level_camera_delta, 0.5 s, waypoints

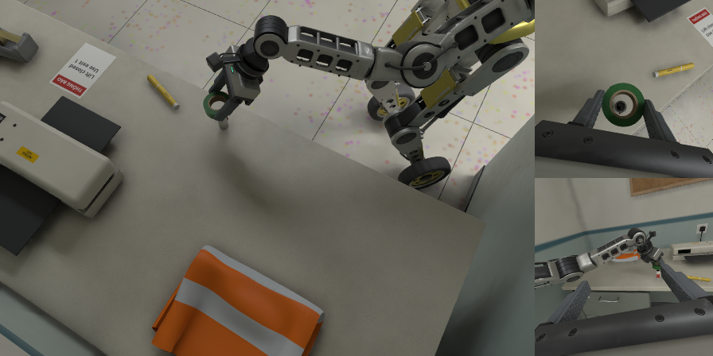R 125 634 834, -31 7 -95, -95 -8 31, 110. L -142 797 544, -58 80 -13, -22 0 98, 60. Camera 896, -4 91 41, 100 4 0

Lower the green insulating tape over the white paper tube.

R500500500 L502538501500500500490
